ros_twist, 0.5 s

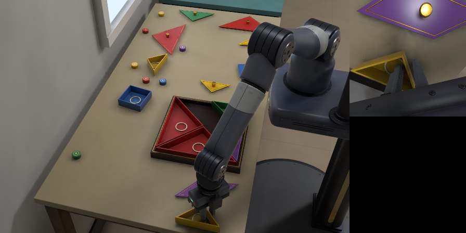R 288 522 25, 0 -1 -100, -70 -72 0, 22. Base. Camera 164 1215 1075, 22 -70 -68, -96 -28 -2

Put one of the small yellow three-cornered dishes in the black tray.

twist: {linear: {x: 0.000, y: 0.000, z: 0.000}, angular: {x: 0.00, y: 0.00, z: 0.00}}
gripper: {position: 0.000}
cmd_vel: {linear: {x: 0.000, y: 0.000}, angular: {z: 0.000}}
